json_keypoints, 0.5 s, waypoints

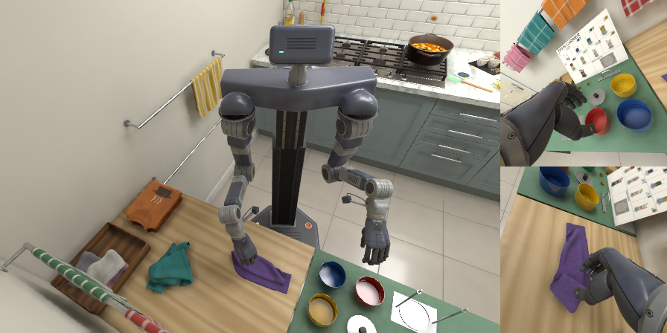R 392 -178 869, -16 -13 -98, 76 61 -21, 34, tips 15 22 124, 21 71 126, 4 71 125, -12 71 122, -28 74 109. L 429 253 1002, 18 -2 -98, -98 8 -18, 47, tips 15 -16 125, 21 -78 125, 4 -78 125, -13 -78 122, -28 -80 109. Base. Camera 819 -77 1899, -66 -9 -75, -7 100 -6
{"right": {"points": [411.2, -161.9, 986.2, 371.6, -194.7, 874.5, 412.5, -161.5, 863.2], "thumb": [15.0, 22.4, 124.4], "index": [21.0, 71.4, 125.6], "middle": [3.8, 71.1, 125.3], "ring": [-12.5, 71.1, 121.7], "little": [-27.8, 73.8, 109.4]}, "left": {"points": [407.9, 255.3, 1120.4, 396.5, 255.4, 996.3, 462.4, 250.1, 1008.5], "thumb": [14.8, -15.5, 124.7], "index": [21.1, -77.7, 125.5], "middle": [4.3, -77.8, 125.4], "ring": [-12.7, -78.3, 121.8], "little": [-27.7, -80.3, 109.0]}, "base": [0.0, 0.0, 0.000]}

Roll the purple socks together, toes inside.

{"right": {"points": [325.5, -224.3, 965.1, 332.4, -221.4, 841.5, 384.5, -195.1, 860.3], "thumb": [15.0, 18.3, 124.4], "index": [21.0, 75.4, 125.6], "middle": [3.8, 75.1, 125.3], "ring": [-12.5, 76.1, 121.7], "little": [-27.8, 77.7, 109.4]}, "left": {"points": [407.6, 255.2, 1120.5, 396.4, 255.3, 996.4, 462.2, 250.0, 1008.6], "thumb": [14.8, -14.8, 124.5], "index": [21.1, -78.0, 125.3], "middle": [4.3, -77.9, 125.3], "ring": [-12.3, -77.6, 121.2], "little": [-28.3, -79.7, 109.5]}, "base": [0.3, 0.2, 0.000]}
